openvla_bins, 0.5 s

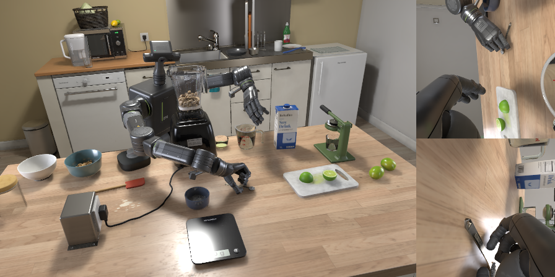R 141 191 1213, 63 77 8, 43 -43 79, 14, tips 17 27 106, 17 68 107, 6 44 74, -10 40 66, -22 39 59. L 233 -91 1374, 68 73 -1, 47 -43 77, 96, tips 15 12 123, 22 -105 124, 4 -106 125, -13 -107 122, -28 -105 102. Camera 1628, -5 -89 -45

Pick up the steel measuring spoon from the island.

128 127 127 128 128 128 18 129 132 128 129 124 128 128 128 128 128 128 128 128 128 128 128 128 128 128 128 128 255 128 128 128 128 128 128 128 128 128 128 128 128 128 128 128
